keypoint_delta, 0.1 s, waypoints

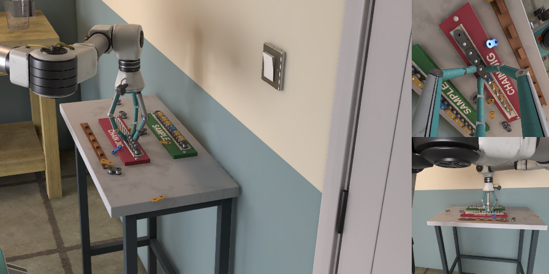R -196 725 1640, 0 100 0, -76 0 64, 20, tips 0 -16 199, 15 9 199, -13 8 199. Base. Camera 756, 1 40 92, 100 -3 0

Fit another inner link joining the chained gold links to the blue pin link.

R500500500505500497494499504t500496500i503502500m497502500 B500500500
